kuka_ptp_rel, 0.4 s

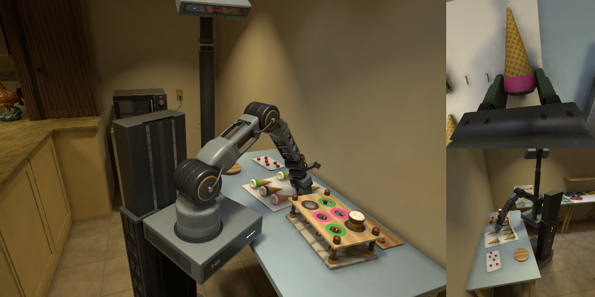R joints -83 54 86 -18 14 26, 149 592 892, 13 42 -90, 96 -29 0, 50. Torso joints 580. Base. Camera 572 -457 1522, -62 69 -37, 74 67 1

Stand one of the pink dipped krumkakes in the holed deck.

PTP_REL {A1 0.73, A2 -7.30, A3 1.39, A4 8.13, A5 7.10, A6 -9.53}
GRIP(45.3)
